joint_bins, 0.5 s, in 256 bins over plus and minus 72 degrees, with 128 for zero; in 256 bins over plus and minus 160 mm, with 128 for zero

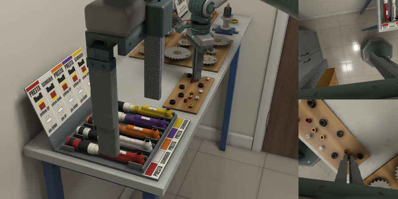R joints 100 59 -115 123 -95 74 -157, 488 -320 881, 0 0 -100, 65 -76 0, 7. L joints 15 121 8 111 128 -99 23, 360 499 1253, 0 0 -100, 0 -100 0, 128. Torso joints 695. Base. Camera 180 886 1542, 32 -79 -53, -92 -38 1

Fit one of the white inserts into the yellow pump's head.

128 128 128 128 127 127 128 7 128 128 128 128 128 128 128 255 128 128 128 128
